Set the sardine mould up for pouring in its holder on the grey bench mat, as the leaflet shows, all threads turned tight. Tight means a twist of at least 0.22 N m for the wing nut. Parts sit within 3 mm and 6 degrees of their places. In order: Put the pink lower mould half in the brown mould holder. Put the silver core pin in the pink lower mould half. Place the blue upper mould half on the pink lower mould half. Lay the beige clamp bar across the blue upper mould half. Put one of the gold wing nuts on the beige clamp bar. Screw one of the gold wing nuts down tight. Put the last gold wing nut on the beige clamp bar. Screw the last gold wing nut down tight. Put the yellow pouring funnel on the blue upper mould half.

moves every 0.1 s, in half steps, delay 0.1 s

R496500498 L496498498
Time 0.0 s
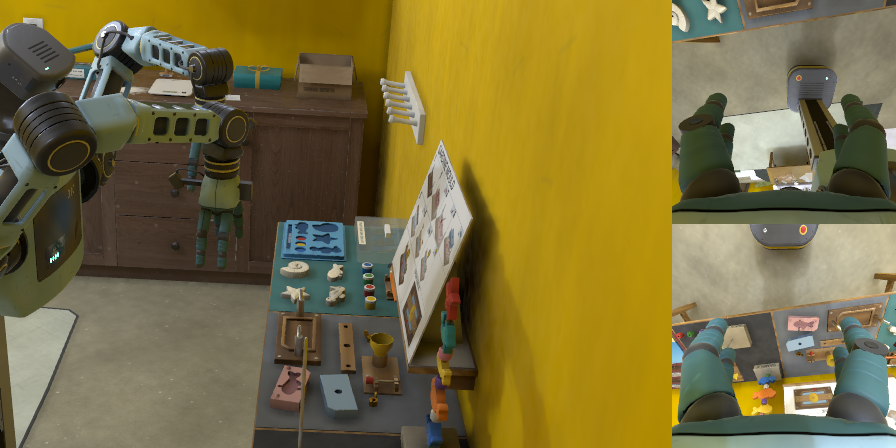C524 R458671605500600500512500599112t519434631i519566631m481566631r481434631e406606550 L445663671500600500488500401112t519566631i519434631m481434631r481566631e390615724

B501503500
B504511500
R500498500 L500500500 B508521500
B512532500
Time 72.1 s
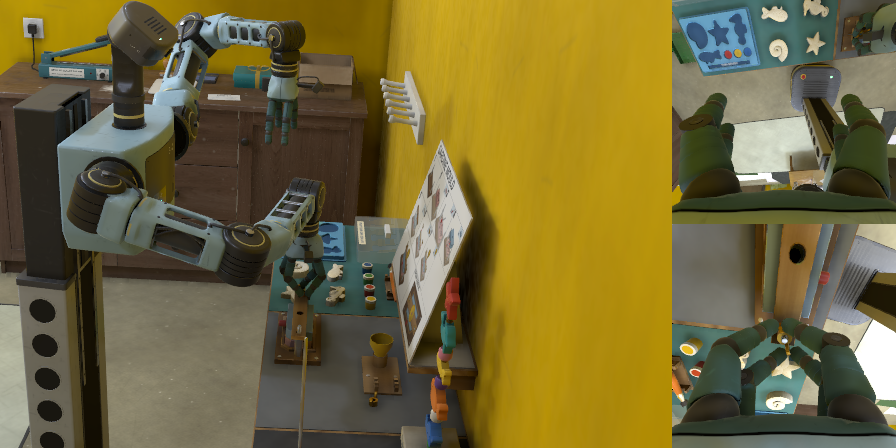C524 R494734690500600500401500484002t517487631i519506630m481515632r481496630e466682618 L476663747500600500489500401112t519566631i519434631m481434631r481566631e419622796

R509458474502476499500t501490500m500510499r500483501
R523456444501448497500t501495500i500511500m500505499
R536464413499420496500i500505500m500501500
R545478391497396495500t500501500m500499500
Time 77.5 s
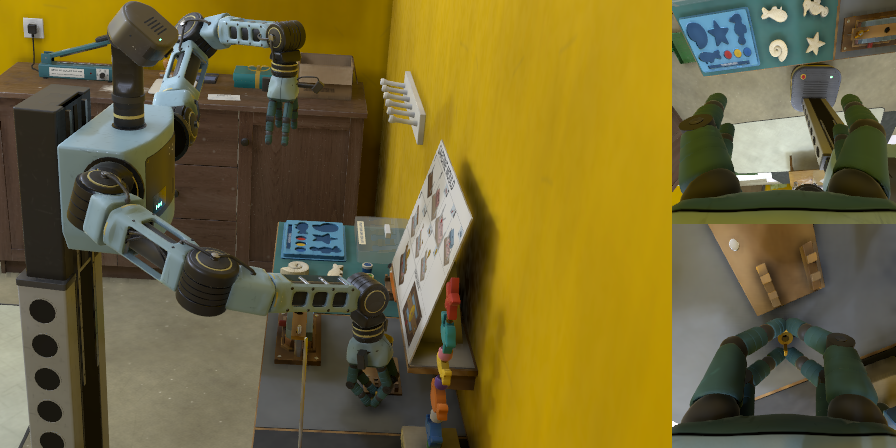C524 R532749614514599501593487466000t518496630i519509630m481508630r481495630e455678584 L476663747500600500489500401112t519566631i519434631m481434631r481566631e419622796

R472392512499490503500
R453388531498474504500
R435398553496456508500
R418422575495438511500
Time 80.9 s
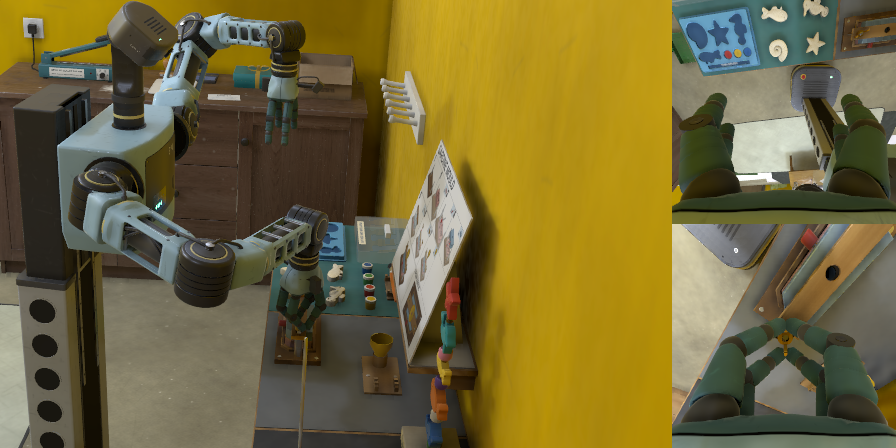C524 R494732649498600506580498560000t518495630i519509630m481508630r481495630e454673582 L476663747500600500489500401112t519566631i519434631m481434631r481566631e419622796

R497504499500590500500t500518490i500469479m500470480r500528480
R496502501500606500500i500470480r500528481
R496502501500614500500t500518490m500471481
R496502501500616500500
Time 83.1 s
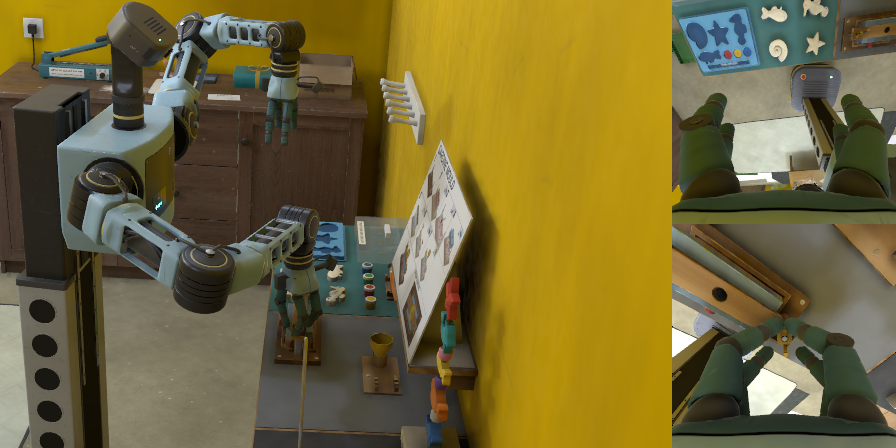C524 R494733650506600501558498418000t519492630i519508630m481522632r481479633e454676582 L476663747500600500489500401112t519566631i519434631m481434631r481566631e419622796

hold
hold
hold
R506500501
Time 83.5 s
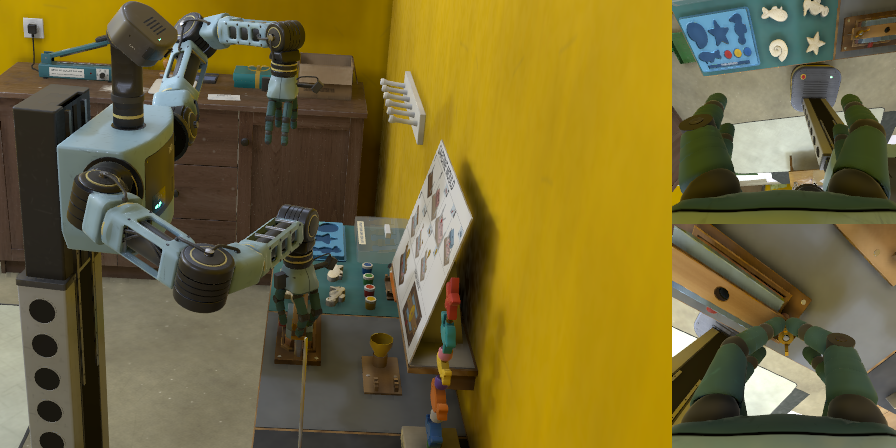C524 R494733650506600501558498418000t519494632i519509631m481530632r481470634e454676582 L476663747500600500489500401112t519566631i519434631m481434631r481566631e419622796

R511496502499500503500
R518496505499500506500
R523496502498500508500
R525498488497498507500
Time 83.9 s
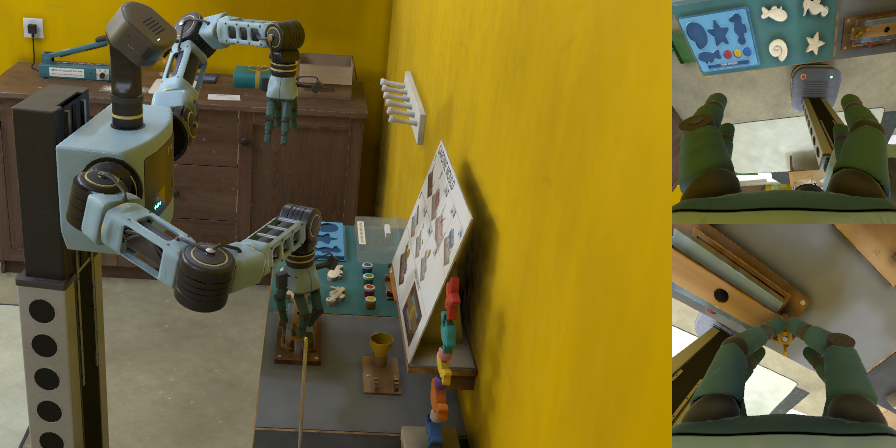C524 R495732650504600501558499418000t519494632i519509631m481530632r481470633e455676583 L476663747500600500489500401112t519566631i519434631m481434631r481566631e419622796

R518498469497498507500t499498498i500498499m500509499r500492499
R499498452t499498499i500499500m500510500
R479498444m500510500r500492499
R461498452m500510499r500492498
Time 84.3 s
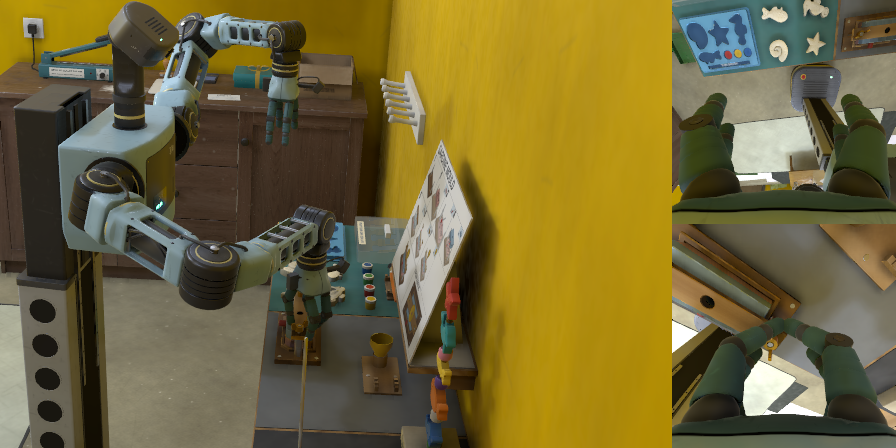C524 R498732647500600500558500419000t518493630i519506629m481536632r481465633e455675583 L477663747500600500489500401112t519566631i519434631m481434631r481566631e419622796

R447498468i500498499r500492498
R442500493t500502499
R442500515
R452500537r500498500
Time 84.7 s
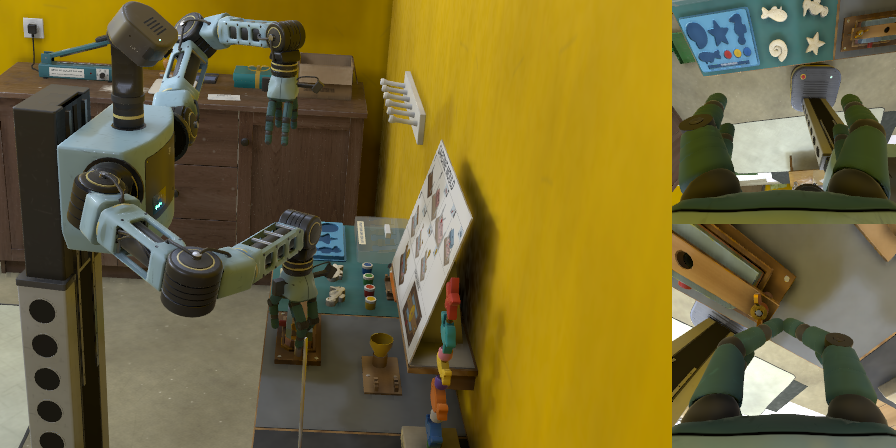C524 R491732641500600500558500419000t518493631i519506630m481545631r481456631e449675576 L476663747500600500489500401112t519566631i519434631m481434631r481566631e419622796

R466500549
R487500557
R508500555
R529500543i500496499
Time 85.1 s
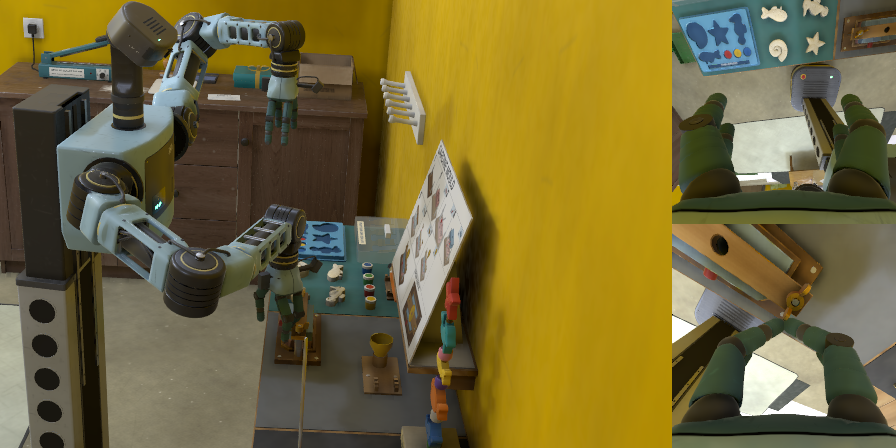C524 R484732647500600499558500419000t518493630i519507630m481546631r481454631e451676579 L476663747500600500489500401112t519566631i519434631m481434631r481566631e419622796

R544500526i500493498
R552500502i500491497
R552500480i500491496
R542502458i500497499
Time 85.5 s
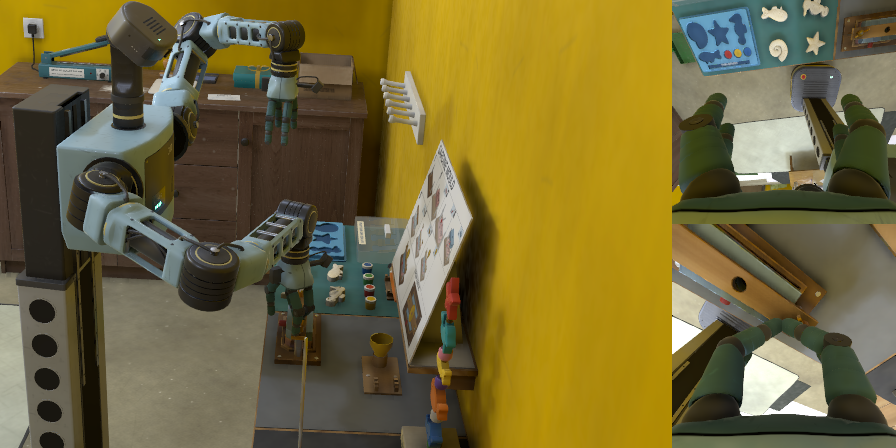C524 R491732653499600500558500419000t518492631i519504629m481546631r481454631e456676585 L476663747500600500489500401112t519566631i519434631m481434631r481566631e419622796

R525502444i500501500
R502500441
R479500447
R458498463t500504499
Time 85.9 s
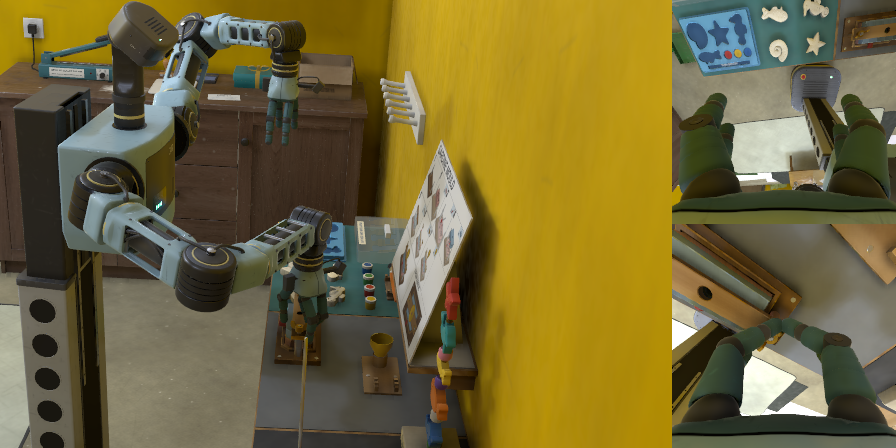C524 R496733645500600500558500419000t518492631i519504629m481546631r481454631e454676582 L477663747500600500489500401112t519566631i519434631m481434631r481566631e419622796

R448500480t500506498
R443500505t500507497
R447502526t500506497i500498499
R461502546t500501499e517500518
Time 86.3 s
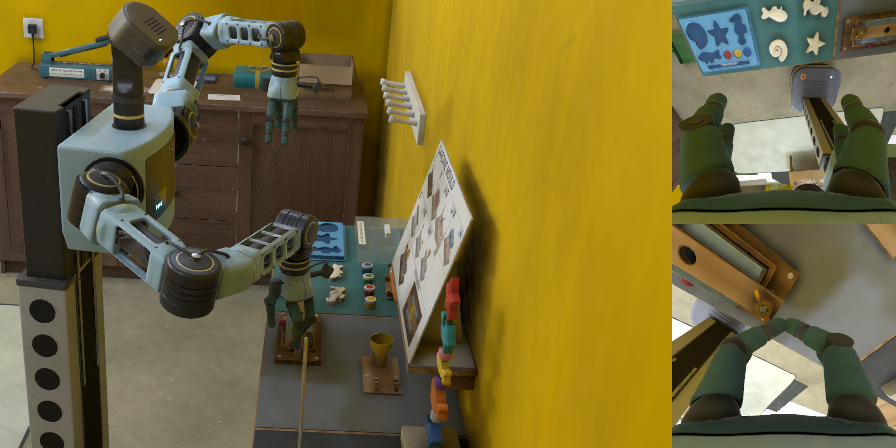C524 R489732641500600500558500419000t519496630i519508630m481546631r481454631e449675576 L476663747500600500489500401112t519566631i519434631m481434631r481566631e419622796

R479500555t500499500
R503500555
R522500548
R540500531t500499500i500493497
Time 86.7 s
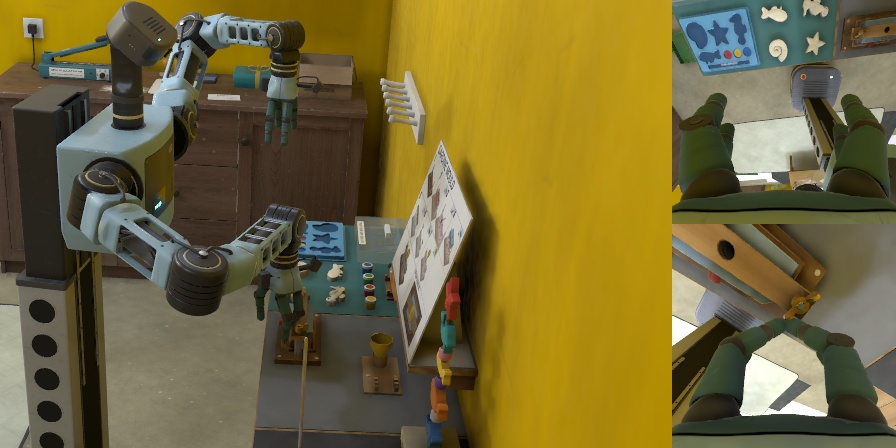C524 R485733649500600499558500419000t519495629i519508630m481546631r481454631e452676580 L476663747500600500489500401112t519566631i519434631m481434631r481566631e419622796

R551500512i500491496
R553500486i500491496
R546500464t500502500i500493498
R530500448i500499500
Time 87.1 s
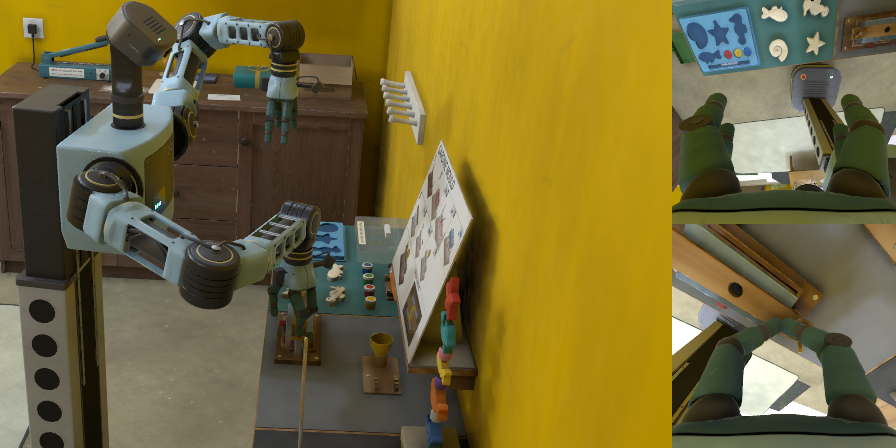C524 R492733653499600500558500419000t519492630i519504628m481546631r481454631e456676585 L476663747500600500489500401112t519566631i519434631m481434631r481566631e419622796

R510500440i500501500
R485500445
R466500456t500503499
R452500475t499505498
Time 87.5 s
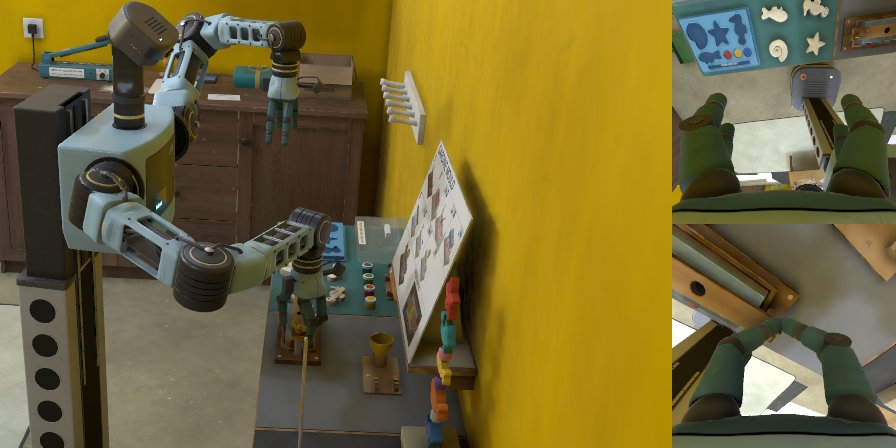C524 R496733644500600500558500419000t519492631i519504629m481546631r481454631e453675580 L476663747500600500489500401112t519566631i519434631m481434631r481566631e419622796

R443500495t499507497
R446500520t498506497i500499500
R453502538t499503498
R473502554t500499500
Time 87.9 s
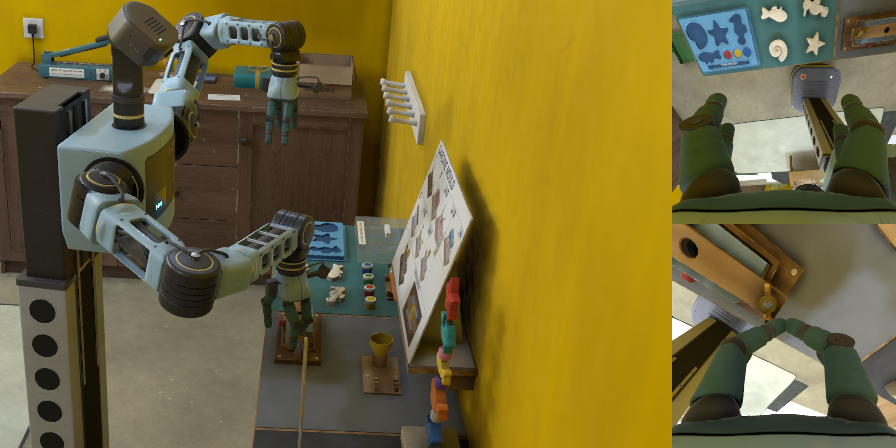C524 R488733642500600500558500419000t518496629i519508630m481546631r481454631e449675576 L476663747500600500489500401112t519566631i519434631m481434631r481566631e419622796

R495500557
R519500550
R534500537i500493497
R547500517i500489495
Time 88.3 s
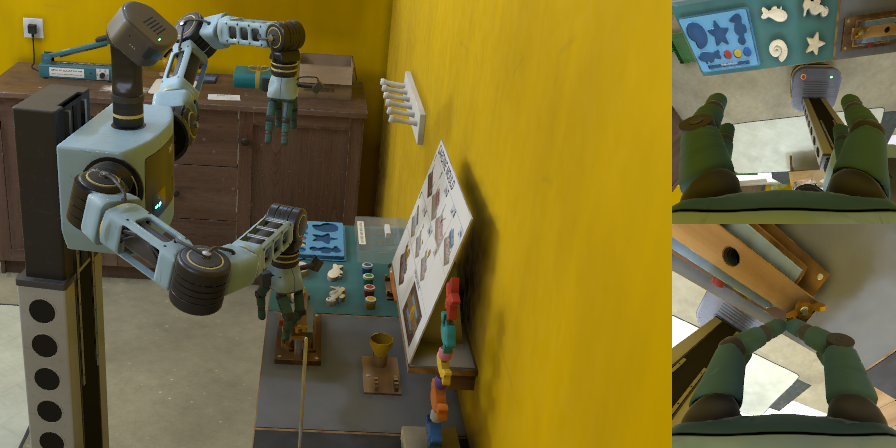C524 R485733651500600499558500419000t518495630i519509630m481546631r481454631e453676582 L476663747500600500489500401112t519566631i519434631m481434631r481566631e419622796

R553500496i500489495
R549500472i500489495
R538500453i500497499
R516500441i500500499
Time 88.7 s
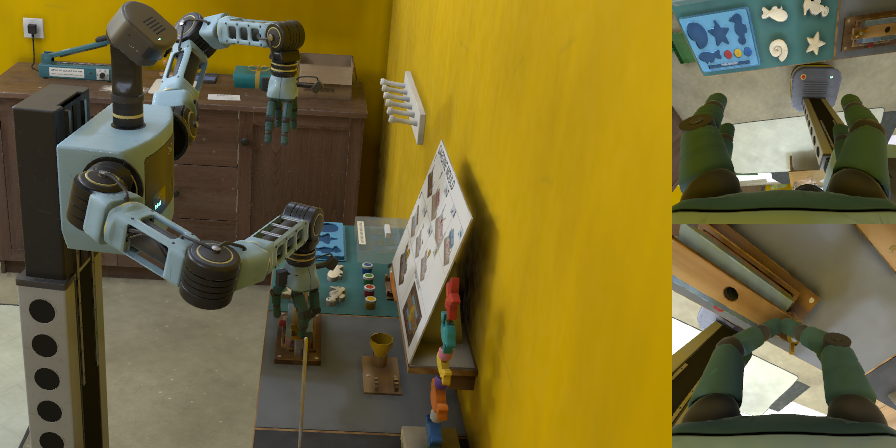C524 R493733652499600500558500419000t518492631i519504629m481546631r481454631e456676585 L476663747500600500489500401112t519566631i519434631m481434631r481566631e419622796

R494500441i500501500
R470500452
R456500467t500505499
R446500491t500506498
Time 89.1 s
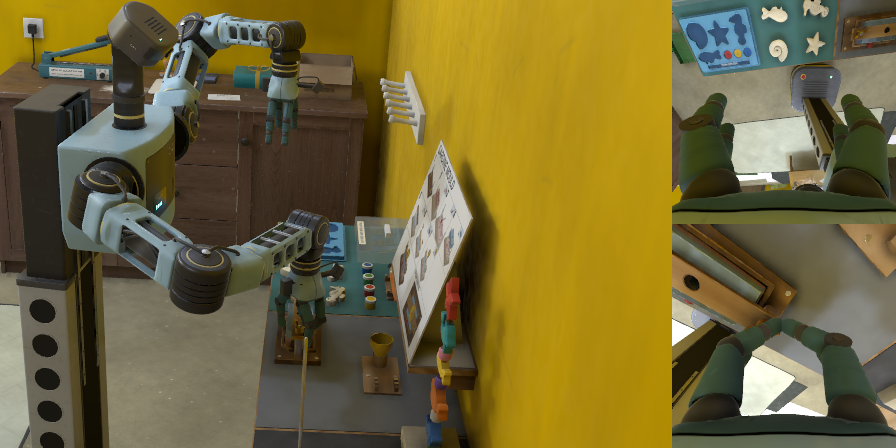C524 R495733643500600500558500419000t519493630i519505629m481546631r481454631e452675579 L476663747500600500489500401112t519566631i519434631m481434631r481566631e419622796

R443502512t500506498
R450502533t500503499
R466500549t499500500
R489500555t500499500
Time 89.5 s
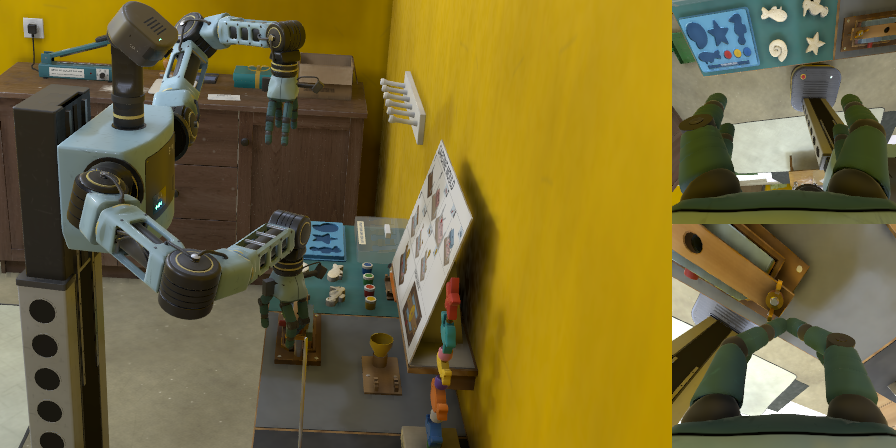C524 R486733643500600500558500419000t519496630i519509630m481546631r481454631e449676576 L476663746500600500489500401112t519566631i519434631m481434631r481566631e419622796

R511500555t500499500
R532500541i500494498
R544500526i500491497
R547498505i500490496
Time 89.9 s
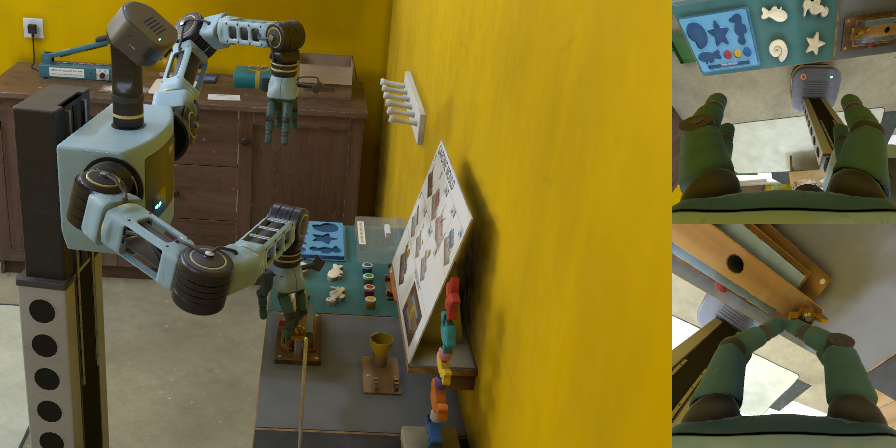C524 R486734652500600499558500419000t518494630i519508630m481546631r481454631e454677583 L476663747500600500489500401112t519566631i519434631m481434631r481566631e419622796

R541500489i500490495
R527500479i500497498
R514500478i500500499
R505500482i500501500
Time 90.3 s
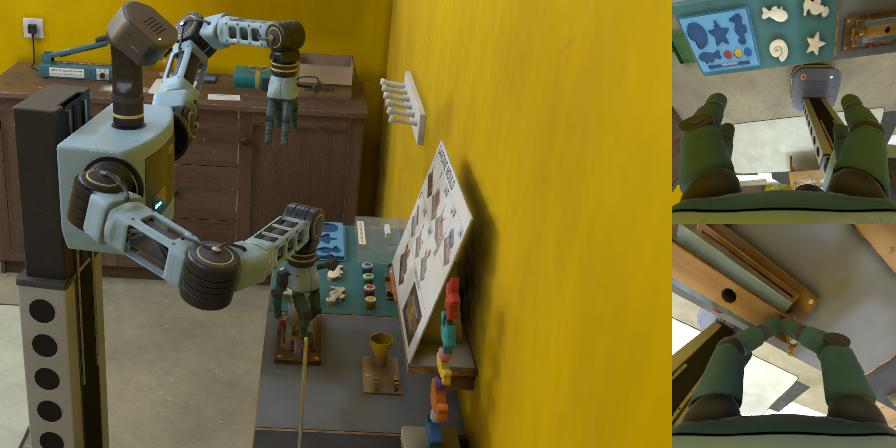C524 R494733652500600500558500419000t518491631i519503629m481546631r481454631e456676585 L476663747500600500489500401112t519566631i519434631m481434631r481566631e419622796

hold
hold
hold
hold
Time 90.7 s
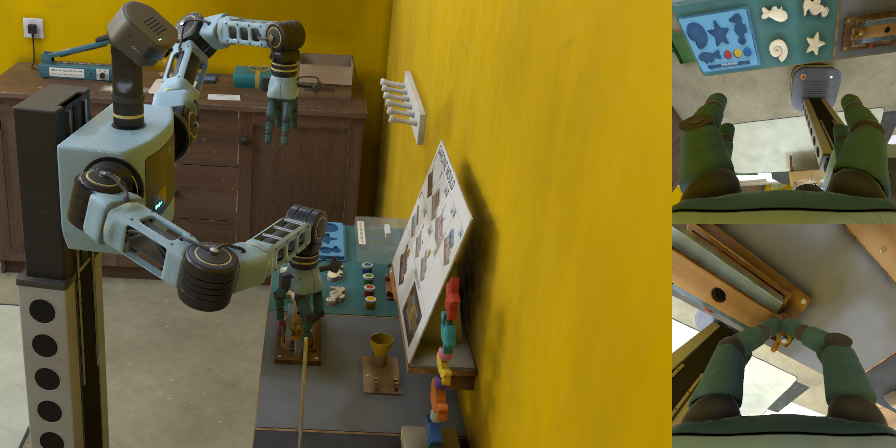C524 R494733650500600500558500419000t518492631i519505629m481546631r481454631e455676584 L476663747500600500489500401112t519566631i519434631m481434631r481566631e419622796

R496500498500504500500t500485500i500517502m500476500r500523500
R496500498500510500500
R498500497500516500500t500488500i500519502
R499500498500522500500i500514501
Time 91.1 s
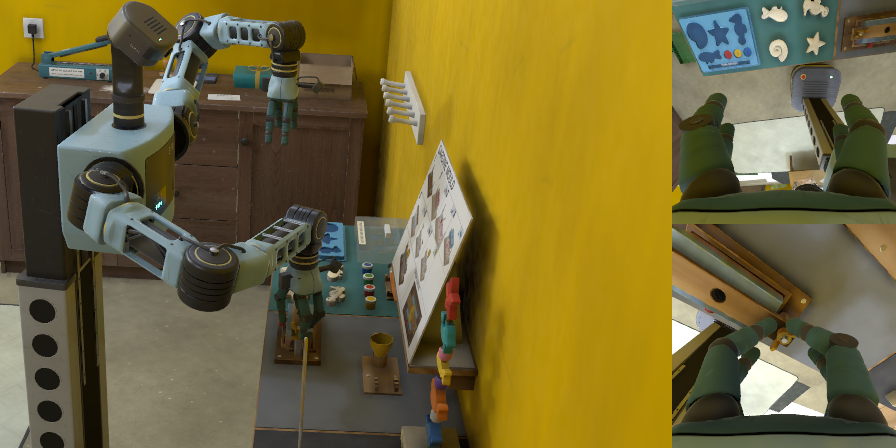C524 R494733650500600500557500418015t518482631i519513630m481531632r481469632e455676584 L476663747500600500489500401112t519566631i519434631m481434631r481566631e419622796

R497500499500540500500i500509501m500497500
R497502499502560499500i500501500m500499500r500502500
R496502498502588499500i500497500
R496502498502606499500
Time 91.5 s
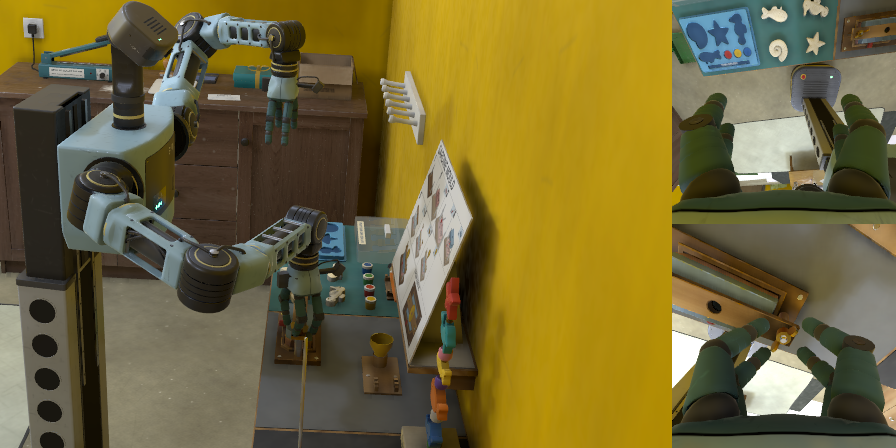C524 R494734650500600500538500407032t518478631i519526631m481523631r481477631e455677584 L476663747500600500489500401112t519566631i519434631m481434631r481566631e419622796

R497500499500604500500
R497500499500584500500
R497498499500552500500
hold
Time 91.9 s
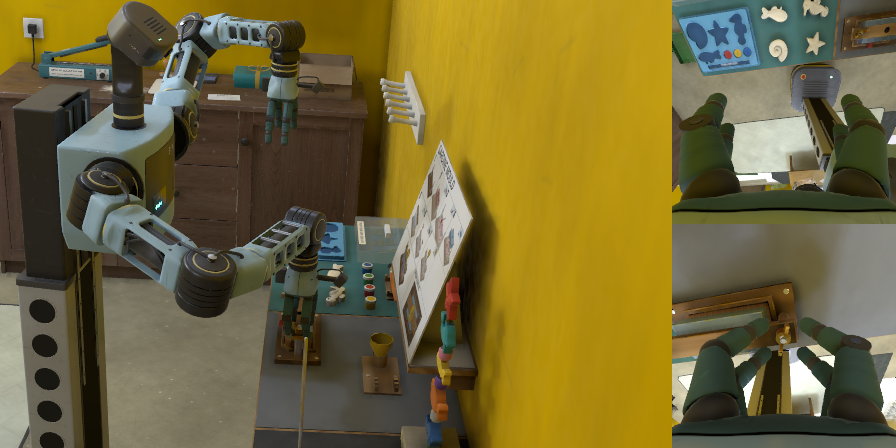C524 R494734650500600500480500402029t518478631i519523631m481523631r481478631e454679584 L476663747500600500489500401112t519566631i519434631m481434631r481566631e419622796

R499498498500508500500
hold
hold
R497500499
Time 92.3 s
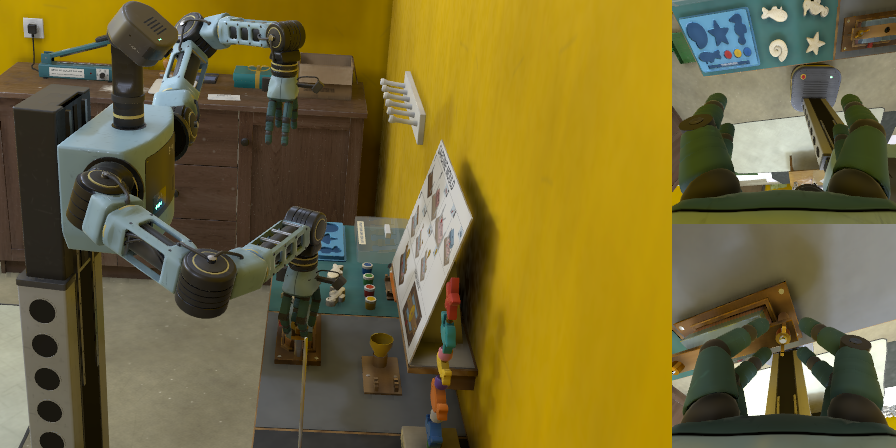C524 R494734650500600500470500405029t518478631i519523631m481523631r481478631e454679584 L476663747500600500489500401112t519566631i519434631m481434631r481566631e419622796

Rt500505500i500495500m500495500r500505500
hold
Rt500505500i500495500m500495500r500505500
Rt500505500i500495500m500495500r500505500
Rt500505500i500495500m500495500r500505500
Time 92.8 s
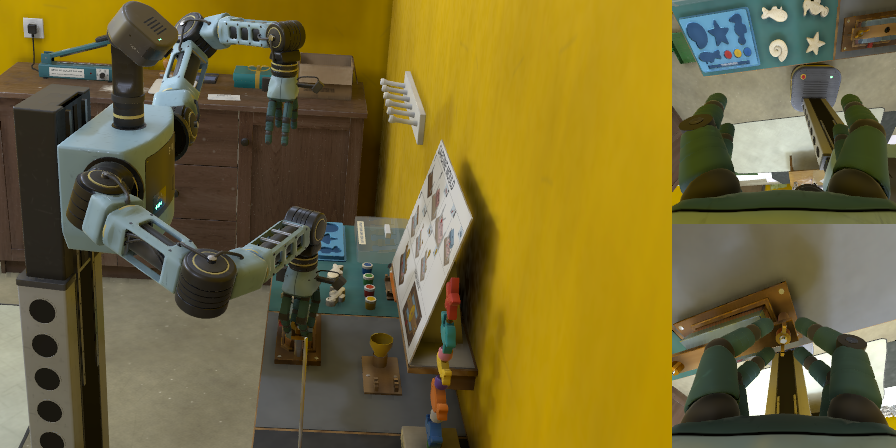C524 R494734650500600500470500405020t518482631i519518631m481518631r481482631e454679584 L476663747500600500489500401112t519566631i519434631m481434631r481566631e419622796

Rt500505500i500495500m500495500r500505500
Rt500505500i500495500m500495500r500505500
Rt500505500i500495500m500495500r500505500
Rt500505500i500495500m500495500r500505500
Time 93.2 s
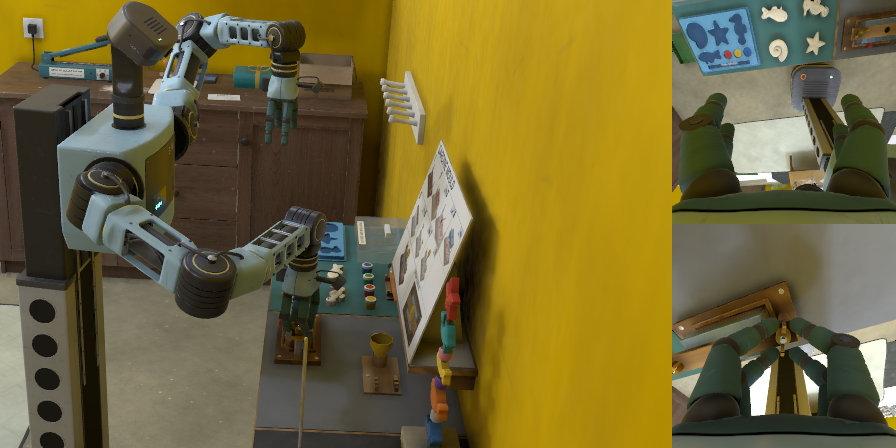C524 R494734650500600500470500405008t518488631i519513631m481513631r481488631e454679584 L476663747500600500489500401112t519566631i519434631m481434631r481566631e419622796

Rt500505500i500495500m500495500r500501500
Rt501500500i500499500m500495500
Rt500505497i500491496m500492496r500510495
Rt500516491i500476486m500478486r500526485
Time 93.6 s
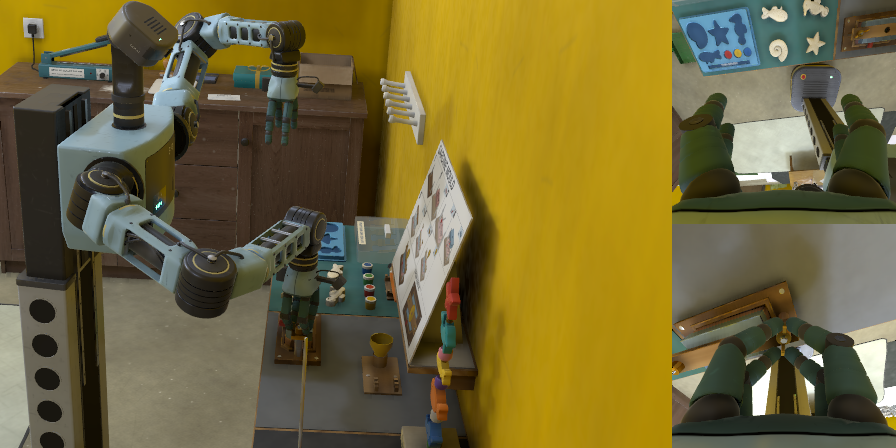C524 R494734650500600500470500405001t518492632i519510632m481508631r481489632e454679584 L476663747500600500489500401112t519566631i519434631m481434631r481566631e419622796

Rt500525484i500464473m500467474r500538473
R499498498500514500500t500526483i500462471m500465472r500540470
R499498498500538500500i500463471r500539470
R499496498500572500500
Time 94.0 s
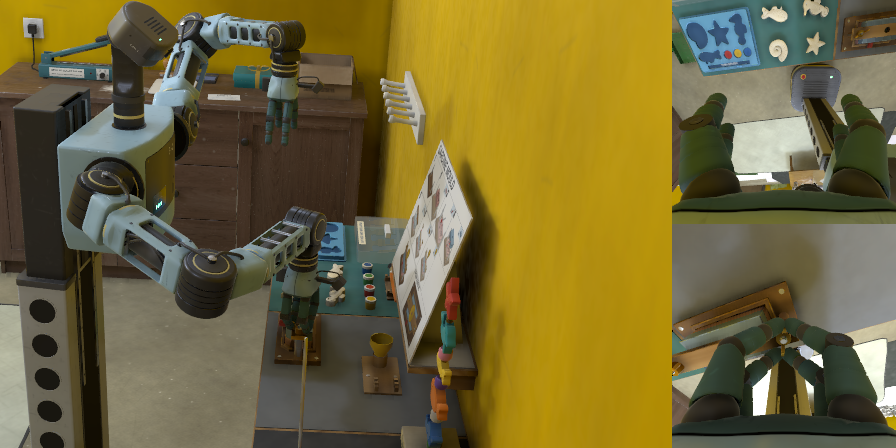C524 R494734650500600500468500405000t519494630i519507630m481505630r481492630e454679584 L476663747500600500489500401112t519566631i519434631m481434631r481566631e419622796

R497496499500604500500r500538471
R497498499500626500500
R497498499499638498500
R497498499499642498500e498508501
